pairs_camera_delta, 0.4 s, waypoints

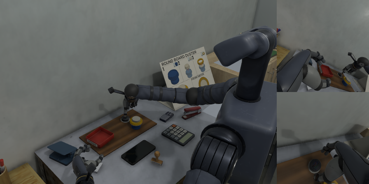R -68 105 1508, -15 85 51, 8 -51 86, 67, tips 15 7 125, 24 89 126, 6 88 126, -10 40 66, -21 39 59. L -175 241 1080, 43 -25 87, 86 41 -31, 50, tips 15 -15 124, 24 -79 125, 6 -79 125, -10 -41 66, -21 -39 59. Camera 1678, 1 -86 -50

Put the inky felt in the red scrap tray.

R: position x=-6 y=+34 z=+22 rotation rx=+0.0 ry=+0.0 rz=+0.0 grip=-9 thumb thumb_x=+0 thumb_y=+8 thumb_z=-1 index index_x=-1 index_y=-4 index_z=+0 middle middle_x=+0 middle_y=-6 middle_z=+0 ring ring_x=+0 ring_y=+0 ring_z=-1 little little_x=+0 little_y=+0 little_z=+0 | L: grip=+1 thumb thumb_x=+0 thumb_y=+0 thumb_z=+0 index index_x=+0 index_y=+0 index_z=+0 middle middle_x=+0 middle_y=+0 middle_z=+0 ring ring_x=+0 ring_y=+0 ring_z=+0 little little_x=+0 little_y=+0 little_z=+0
